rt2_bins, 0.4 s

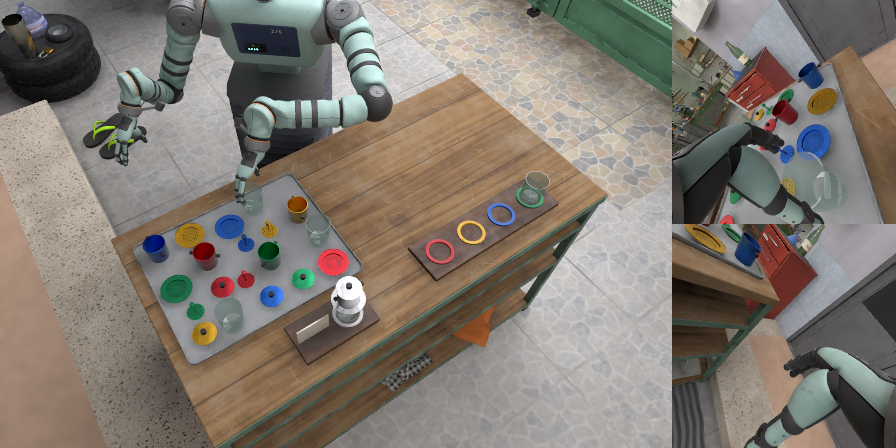R 425 -368 794, 0 0 -100, 94 -33 0, 81, tips 13 -10 103, 18 89 104, 3 90 105. L 574 20 866, 0 0 -100, -96 27 0, 81, tips 13 10 103, 18 -89 104, 3 -90 106. Base. Camera 1421 345 1961, -57 -6 -82, -11 99 0

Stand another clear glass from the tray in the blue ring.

0 128 128 128 128 128 128 0 128 128 128 128 128 128 128 128 128 128 128 124 128 128 128 22 128 121 129 128 134 128 128 131 127 128 128 128
